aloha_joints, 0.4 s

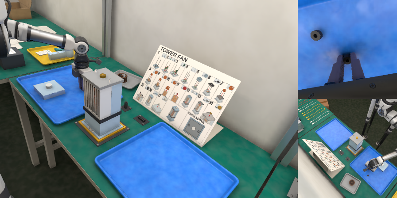R joints -73 81 109 106 105 75 -26, 674 154 19, 1 1 -100, -19 -98 -1, 16. Torso joints 681. Base. Camera 36 -550 607, 74 38 -56, 52 -84 13
[-1.278, 1.414, 1.896, 1.853, 1.831, 1.307, -0.449, 0.14, 0.681, 0.000, 0.000, 0.000]

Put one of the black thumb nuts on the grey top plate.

[-1.293, 1.446, 1.839, 1.892, 1.790, 1.357, -0.461, 0.00, 0.681, 0.000, 0.000, 0.000]
